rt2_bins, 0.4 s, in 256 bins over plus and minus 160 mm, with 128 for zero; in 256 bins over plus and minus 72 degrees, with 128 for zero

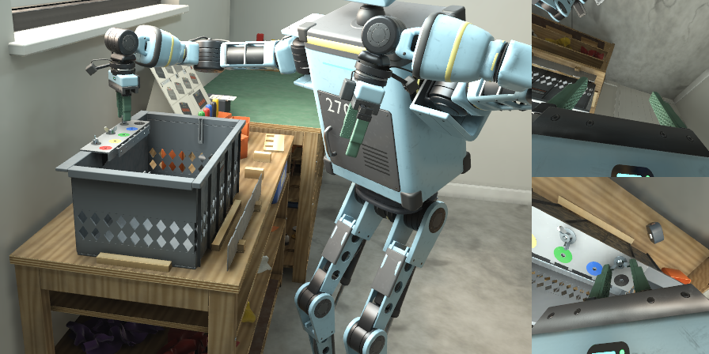R 508 -508 267, 0 0 -100, -6 -100 0, 33. L 367 249 383, 16 -13 -98, 62 78 0, 110. Base. Camera 1143 991 703, -57 -74 -36, -80 60 5

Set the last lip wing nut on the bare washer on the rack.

0 128 128 130 128 128 128 209 128 128 128 128 128 128 0 128 128 128
